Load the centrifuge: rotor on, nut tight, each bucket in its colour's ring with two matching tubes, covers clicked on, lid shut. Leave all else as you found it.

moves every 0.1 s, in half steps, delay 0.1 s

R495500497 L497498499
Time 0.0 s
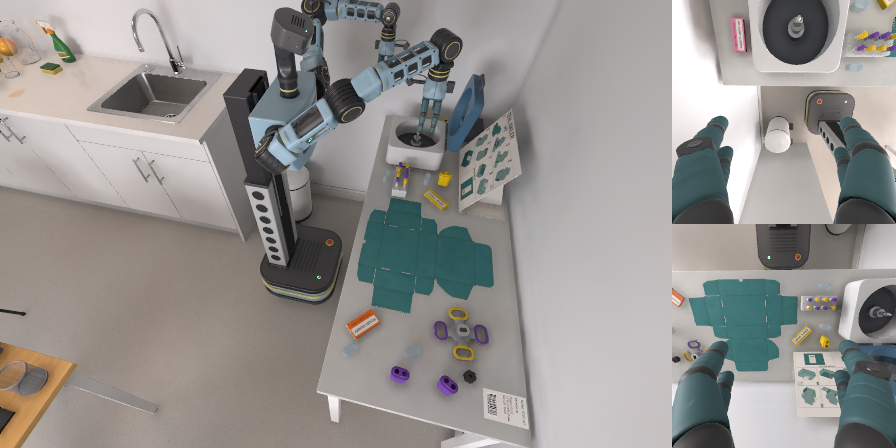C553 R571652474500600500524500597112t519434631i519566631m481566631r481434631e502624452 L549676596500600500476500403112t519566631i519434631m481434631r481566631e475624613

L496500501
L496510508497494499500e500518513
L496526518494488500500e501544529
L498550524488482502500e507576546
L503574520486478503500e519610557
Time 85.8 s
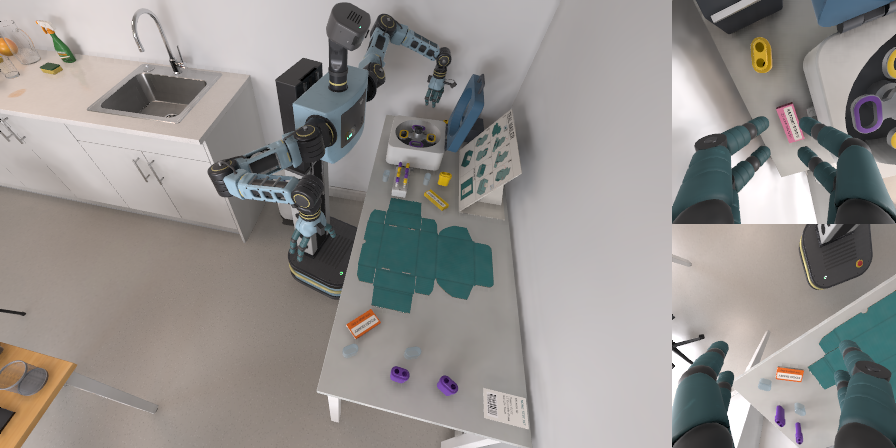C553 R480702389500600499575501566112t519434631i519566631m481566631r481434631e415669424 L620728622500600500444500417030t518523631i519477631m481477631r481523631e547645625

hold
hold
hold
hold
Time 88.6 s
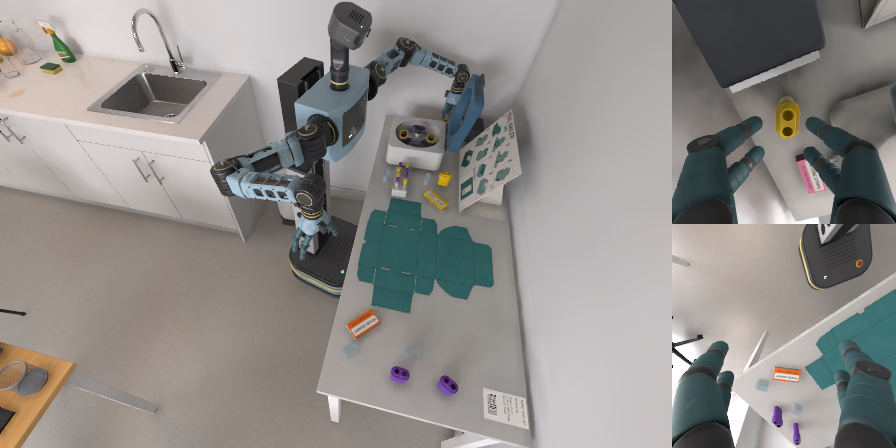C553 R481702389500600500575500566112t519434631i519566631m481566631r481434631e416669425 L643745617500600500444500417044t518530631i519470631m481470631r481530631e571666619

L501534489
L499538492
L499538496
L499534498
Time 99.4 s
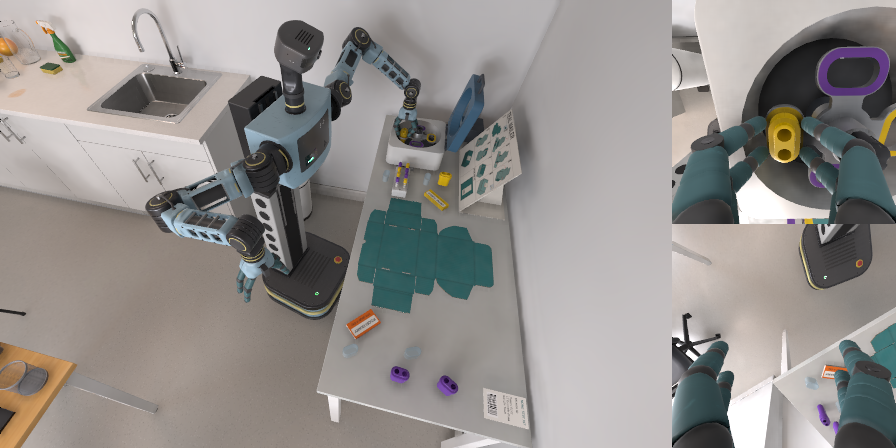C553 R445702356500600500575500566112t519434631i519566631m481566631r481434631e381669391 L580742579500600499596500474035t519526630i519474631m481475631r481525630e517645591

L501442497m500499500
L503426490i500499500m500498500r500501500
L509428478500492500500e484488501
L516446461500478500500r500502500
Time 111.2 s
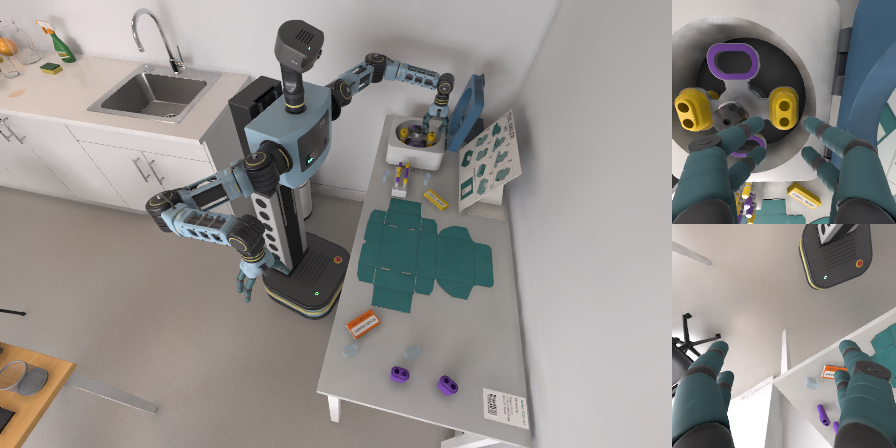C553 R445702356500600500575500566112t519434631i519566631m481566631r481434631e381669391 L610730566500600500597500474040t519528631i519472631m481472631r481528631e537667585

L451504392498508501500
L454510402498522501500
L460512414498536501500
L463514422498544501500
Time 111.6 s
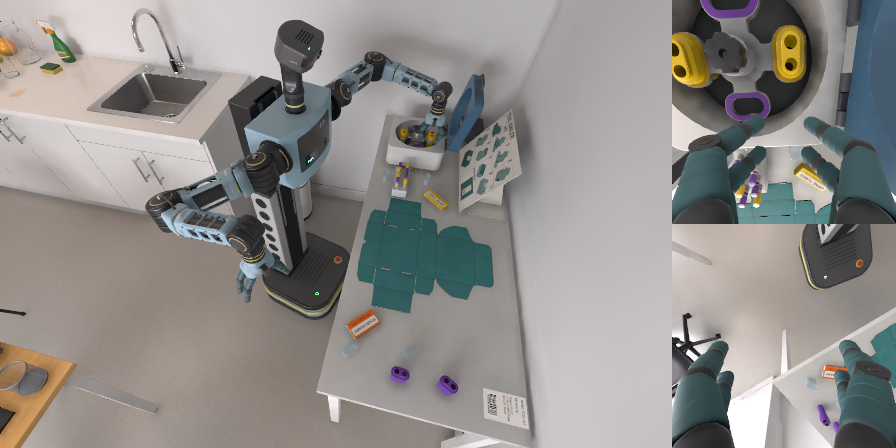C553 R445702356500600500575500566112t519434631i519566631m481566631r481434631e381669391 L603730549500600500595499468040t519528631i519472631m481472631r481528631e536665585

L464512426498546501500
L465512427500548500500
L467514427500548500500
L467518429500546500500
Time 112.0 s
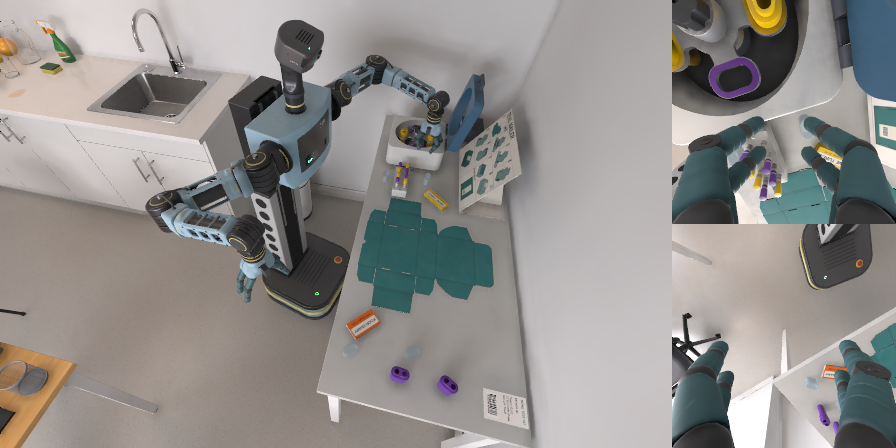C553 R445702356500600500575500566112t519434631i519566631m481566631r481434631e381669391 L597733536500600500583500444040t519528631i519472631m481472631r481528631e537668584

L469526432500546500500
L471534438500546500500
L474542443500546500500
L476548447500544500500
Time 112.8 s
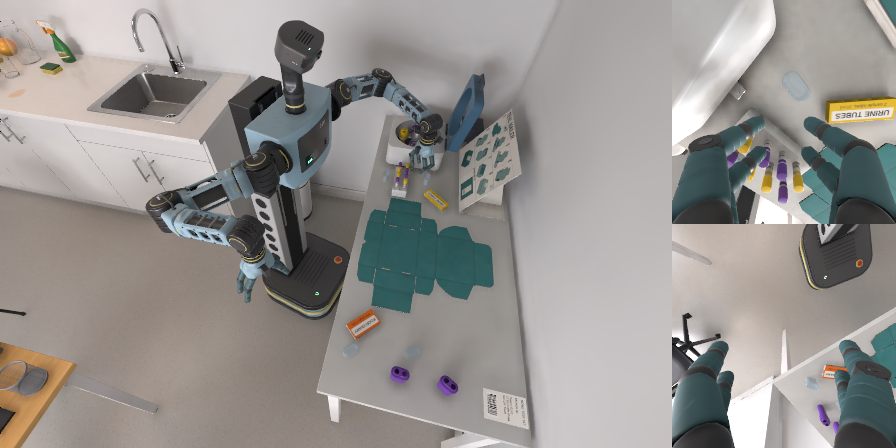C553 R445702356500600500575500566112t519434631i519566631m481566631r481434631e381669391 L589744518500600501547501412040t519528631i519472631m481472631r481528631e543679578

L497504497
hold
hold
hold
B503496495
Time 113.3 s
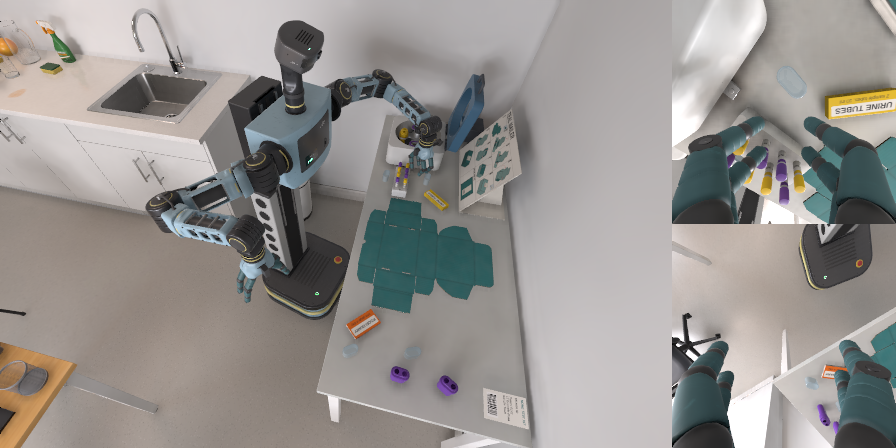C553 R445702356500600500575500566112t519434631i519566631m481566631r481434631e381669391 L589746517500600500544500410040t519528631i519472631m481472631r481528631e543680577

B507490487
B513482478
L500498494502500499500 B518474469
B522467460
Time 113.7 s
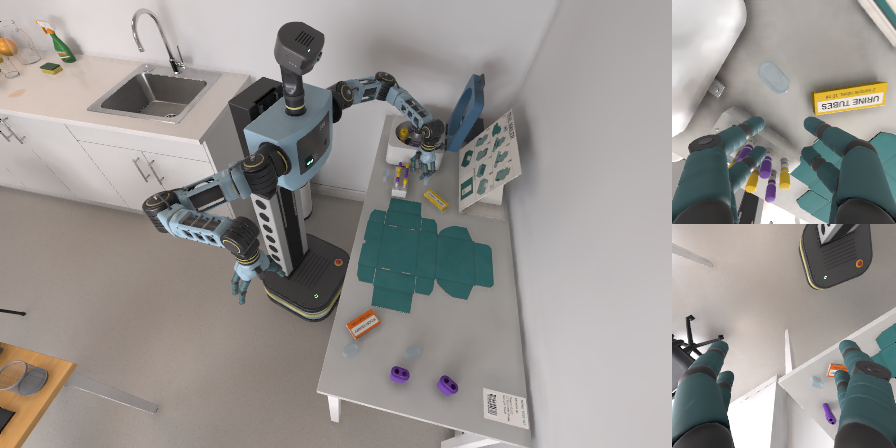C553 R441702352500600499577500564112t519434631i519566631m481566631r481434631e378669389 L590746508500600499541499409040t519528631i519472631m481472631r481528631e547680569

B526461452
B529455446
B532450440
B534447436
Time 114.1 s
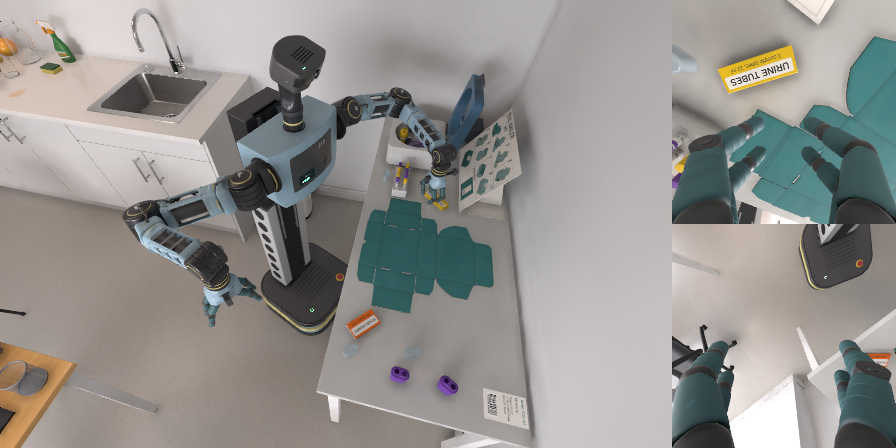C553 R424702335500600500585500552112t519434631i519566631m481566631r481434631e367669380 L594746469500600500528500404040t519528631i519472631m481472631r481528631e559680535

B536444432
L496498499 B537442430
B537441429
B537441430
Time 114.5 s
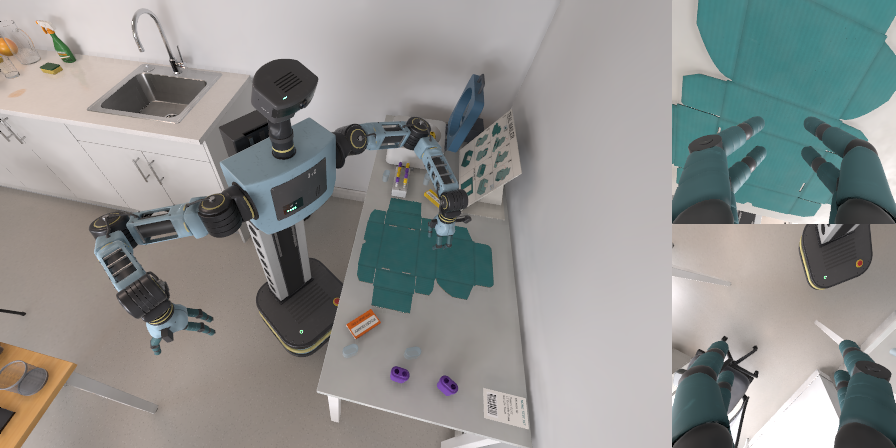C553 R396702315500600500594500534112t519434631i519566631m481566631r481434631e348669371 L589746412500600500508500400040t519528631i519472631m481472631r481528631e568680484

B536443431
B534445434
B532449438
B530454444
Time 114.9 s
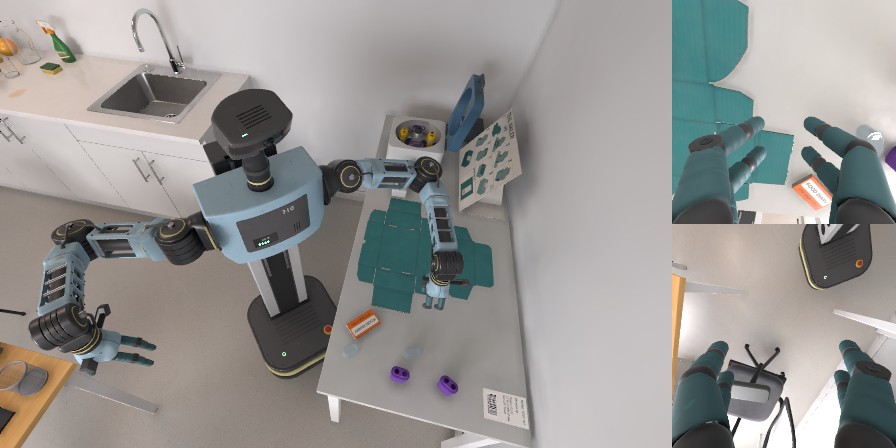C553 R362702301500600500599500514112t519434631i519566631m481566631r481434631e328669367 L571746356500600500487500401040t519528631i519472631m481472631r481528631e566680432

B527459450
B524465457
B520471465
B515479474
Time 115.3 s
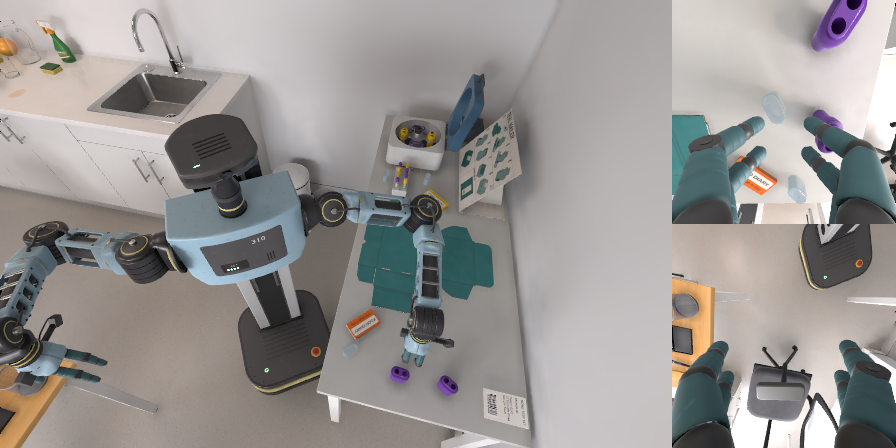C553 R335703295500600500600500498112t519434631i519566631m481566631r481434631e312669366 L550745317500600500472501404040t519528631i519472631m481472631r481528631e557680393

B509486483
B504494492
hold
hold
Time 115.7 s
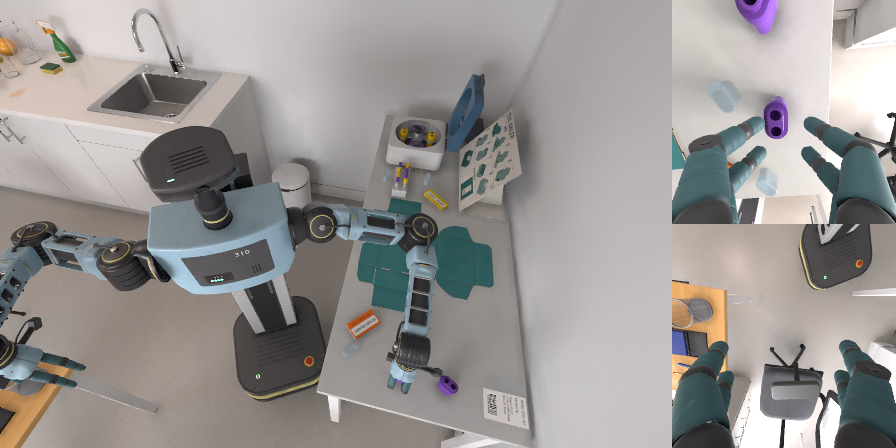C553 R325703294500600500600500493112t519434631i519566631m481566631r481434631e307669366 L541745304500600500467501406040t519528631i519472631m481472631r481528631e553680379

hold
hold
hold
hold
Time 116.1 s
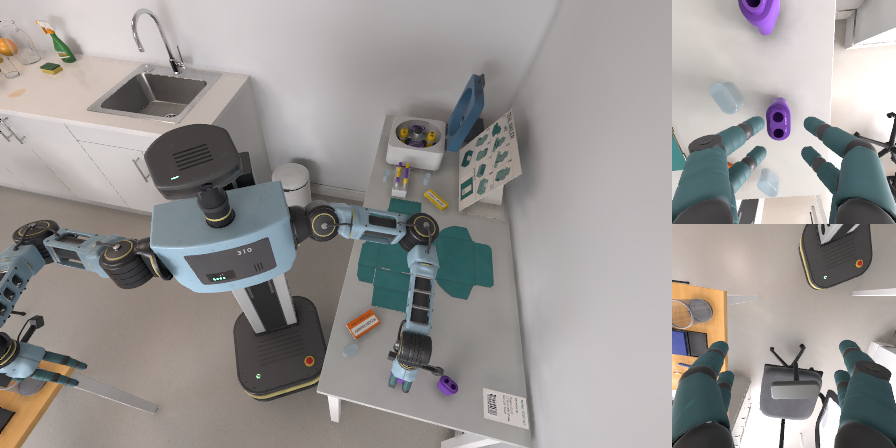C553 R326702295500600500600500493112t519434631i519566631m481566631r481434631e307669366 L542746305500600500467500406040t519528631i519472631m481472631r481528631e553680379

hold
hold
L507512508500498500500t500502500i500498500m500498500r500502500
L510524511500494500500
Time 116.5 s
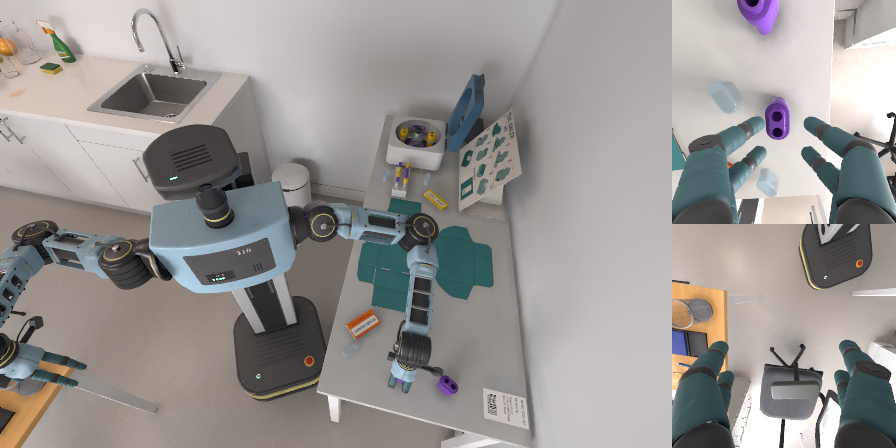C553 R326702295500600500600500493112t519434631i519566631m481566631r481434631e307669366 L542745305500600500467500406040t519528631i519472631m481472631r481528631e553680379

L511534513m500498500
L508538510
L504536507
L499534504
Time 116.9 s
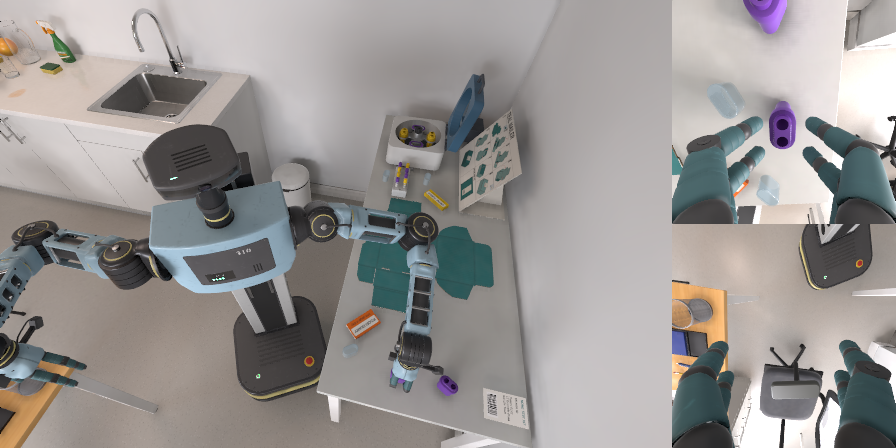C553 R326702295500600500600500493112t519434631i519566631m481566631r481434631e307669366 L543750306500600500469500405043t519530631i519470631m481471631r481529631e553680380

L499522503
hold
hold
hold
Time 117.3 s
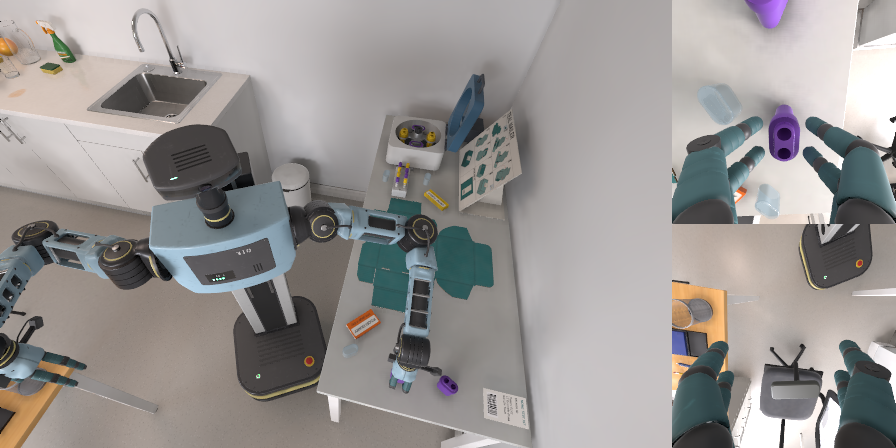C553 R326702295500600500600500493112t519434631i519566631m481566631r481434631e307669366 L544755306500600500469500405043t519530631i519470631m481470631r481529631e552682380

hold
Lt500488500i500511500m500512500r500488500
hold
Lt500489500i500511500m500511500
Lt500497499i500507498m500507498r500493498
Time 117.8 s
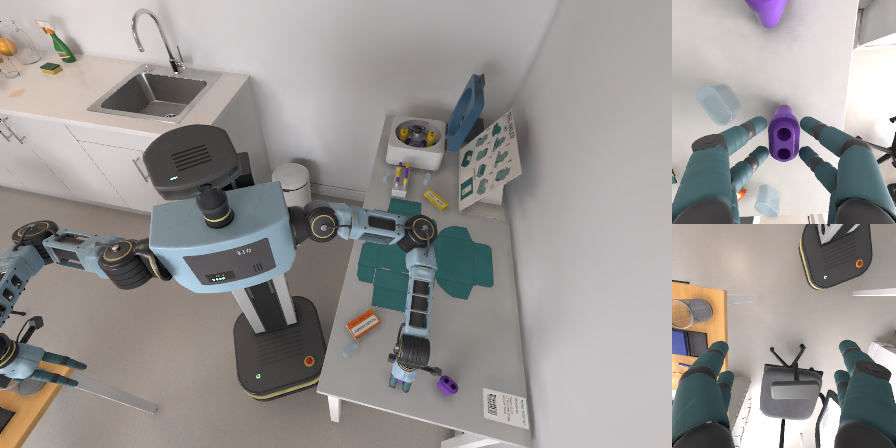C553 R326702295500600500600500493112t519434631i519566631m481566631r481434631e307669366 L543755306500600500469500405029t519522631i519477631m481477631r481522631e552682380

L501500502t500491496i500517494m500517494r500483494
Lt500484493i500527488m500527488r500473488
L501490504t500482493i500527488m500527487r500473487
L504470505500502500500t500483493
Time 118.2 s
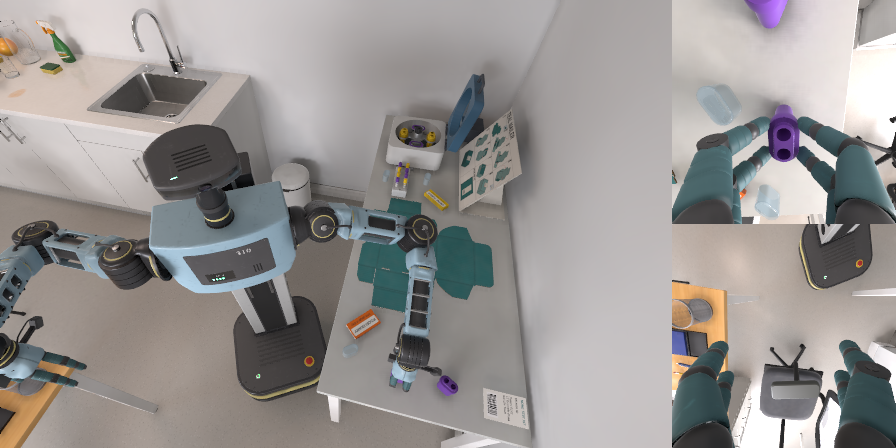C553 R326702295500600500600500493112t519434631i519566631m481566631r481434631e307669366 L544755306500600500469500405025t519520630i519479631m481480631r481520631e552682380

L516450516500510500500
L534436533500524500500i500527488
L552428548500536500500t499484494
L564424557500542500500
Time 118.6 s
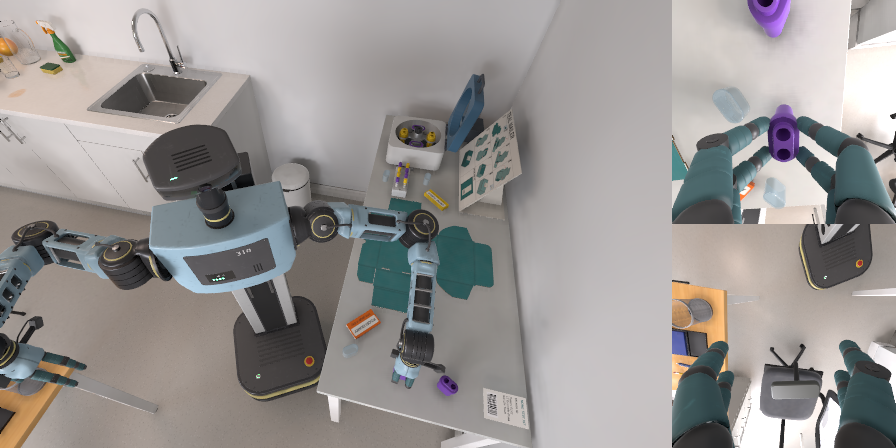C553 R326702295500600500600500493112t519434631i519566631m481566631r481434631e307669366 L546748308500600500464500407024t519519630i519479631m481480631r481520631e553677383

L567424562500546500500
L570422563500546500500
L570422563500546500500
L570422563500546500500
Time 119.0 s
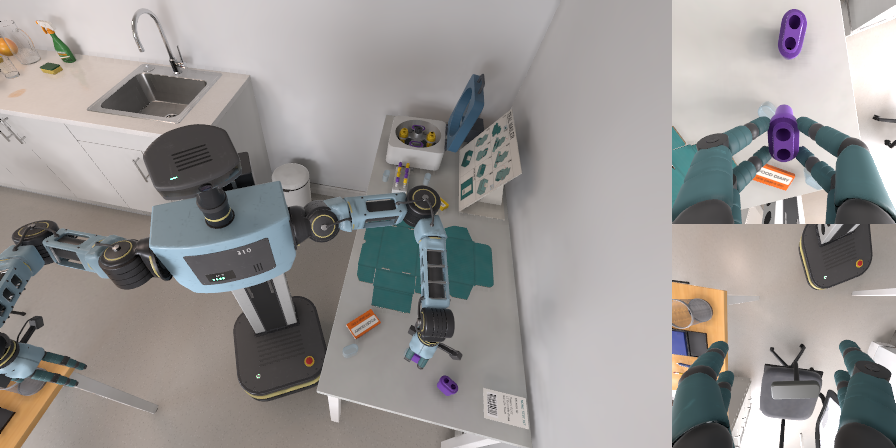C553 R326702295500600500600500493112t519434631i519566631m481566631r481434631e307669366 L557736318500600500442500418024t519520630i519479631m481480631r481520631e553663392

L567424562502546499500
L565428560502544499500
L558436552502540499500
L546450542500532500500
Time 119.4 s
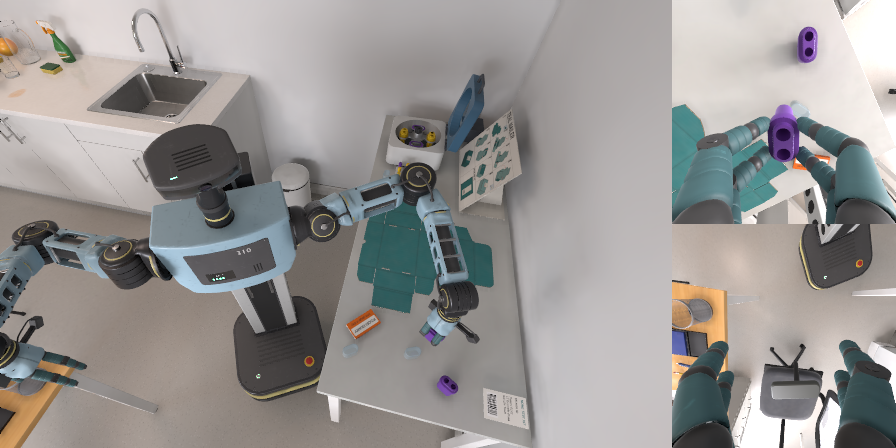C553 R326702295500600500600500493112t519434631i519566631m481566631r481434631e307669366 L568723328500600500423500436024t519520630i519479631m481480631r481520631e550651400

L530466528500522500500
hold
L506492506
hold
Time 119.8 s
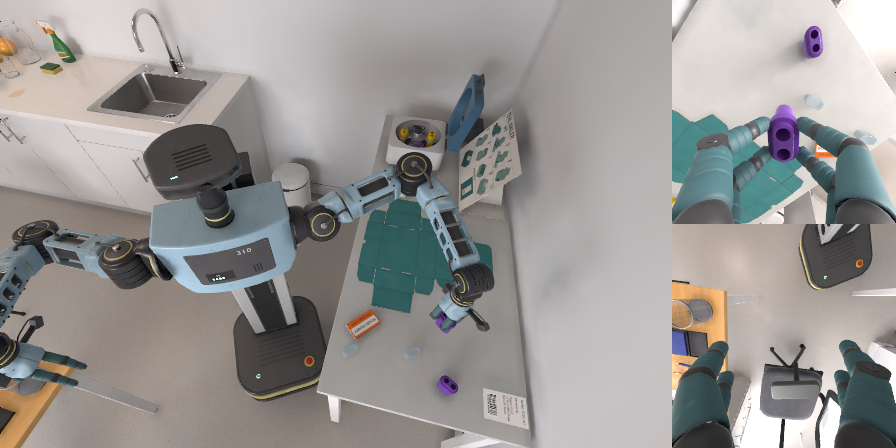C553 R326702295500600500600500493112t519434631i519566631m481566631r481434631e307669366 L574717333500600500414500449024t519520630i519479631m481480631r481520631e548647404

hold
hold
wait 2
B497504505
B492510513
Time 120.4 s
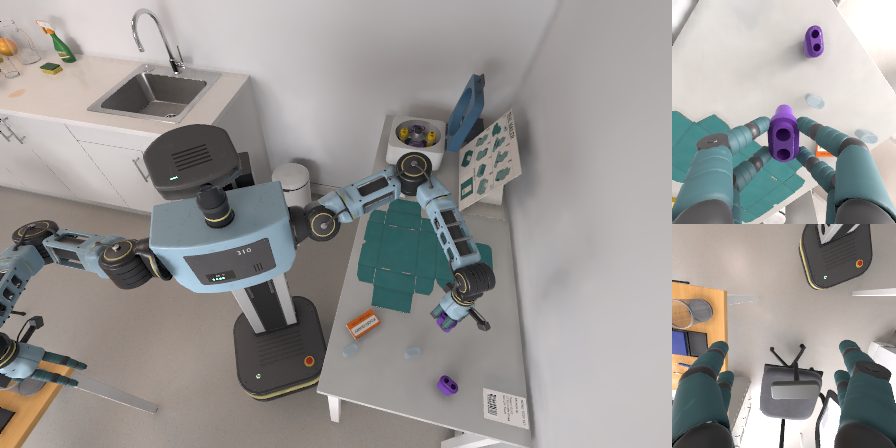C553 R326702295500600500600500493112t519434631i519566631m481566631r481434631e307669366 L575717334500600500414500449024t519520630i519479631m481480631r481520631e548647404

B486518523
B481525532
B475531540
B470537548
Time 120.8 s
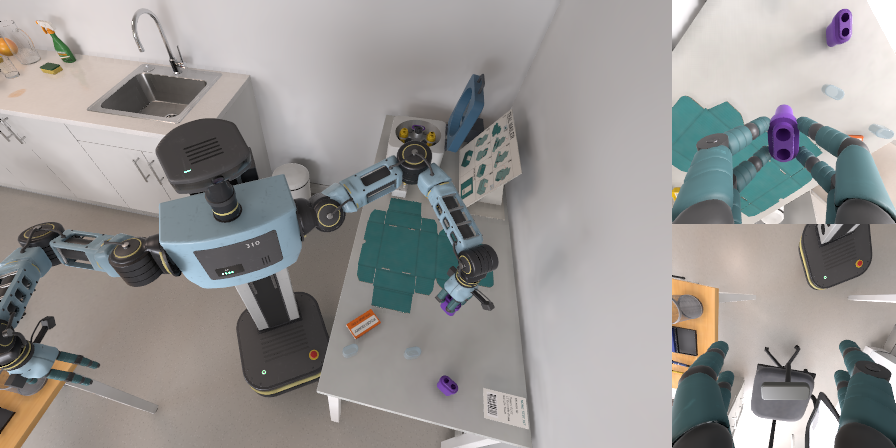C553 R336703295500600500600500499112t519434631i519566631m481566631r481434631e313669365 L582716350501600500418501443024t519520630i519479631m481480631r481520631e551647419

B466542555
B462545561
B459548565
B457551568
